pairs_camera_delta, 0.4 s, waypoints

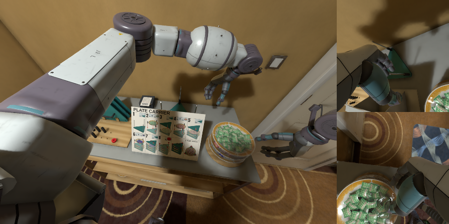R 460 157 544, -58 20 79, 59 78 23, 48, tips 22 24 153, 30 92 155, 6 93 154. L 264 -75 654, -18 88 43, 32 47 -82, 63, tips 21 -16 154, 30 -101 155, 6 -96 155. Base. Head 22 46. Camera 708, 0 -70 -72

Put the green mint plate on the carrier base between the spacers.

R: position x=+0 y=+0 z=+0 grip=-1 thumb thumb_x=+0 thumb_y=+0 thumb_z=+0 index index_x=+0 index_y=+0 index_z=+0 middle middle_x=+0 middle_y=+0 middle_z=+0 | L: position x=+23 y=+34 z=-5 rotation rx=-8.2 ry=+1.5 rz=-14.4 grip=-9 thumb thumb_x=+0 thumb_y=-4 thumb_z=-1 index index_x=+0 index_y=+8 index_z=+0 middle middle_x=+0 middle_y=+4 middle_z=+0 | base forward=+0 left=+0 turn_left=+0.0
